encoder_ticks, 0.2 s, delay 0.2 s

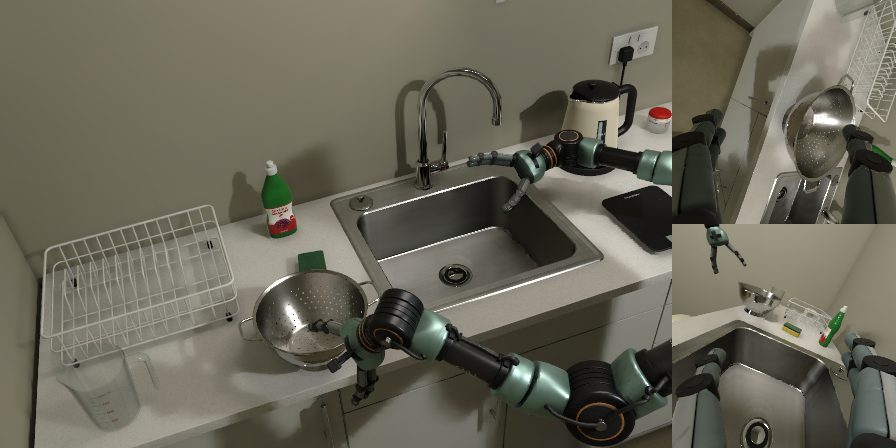R joints 17 28 68 113 -63 -26, 634 -268 1051, 61 79 -7, 74 -53 42, 126, tips 0 -75 146, 12 74 147, -12 74 147. L joints 40 23 74 29 -81 153, 715 382 1083, 57 -11 -81, 75 -34 57, 126, tips 0 75 145, 12 -74 147, -12 -74 147. Torso joints 825. Camera 276 1029 2021, 41 -66 -62, -88 -45 -10
2243,2361,2819,3335,1336,1750,126,0,-75,146,12,74,147,-12,74,147,2502,2308,2890,2383,1132,3785,126,0,75,145,12,-74,147,-12,-74,147,825

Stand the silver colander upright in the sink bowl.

2243,2361,2819,3335,1336,1750,126,0,-75,146,12,74,147,-12,74,147,2546,2210,2845,2310,1110,3841,126,0,75,145,12,-74,147,-12,-74,147,825
